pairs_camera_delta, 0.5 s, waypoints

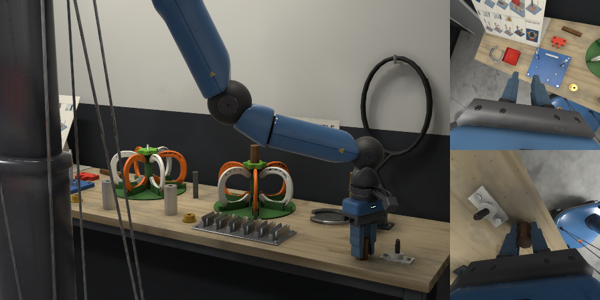R 312 226 1444, 1 98 21, -81 13 -57, 27. L -623 -172 1906, -13 70 71, 90 39 -22, 28. Base. Camera 544, -1 -98 -21

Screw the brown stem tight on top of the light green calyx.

R: position x=-12 y=-32 z=-2 rotation rx=+1.6 ry=-4.2 rz=-13.1 grip=-26 | L: position x=+0 y=+0 z=+0 | base forward=+0 left=+0 turn_left=+0.0
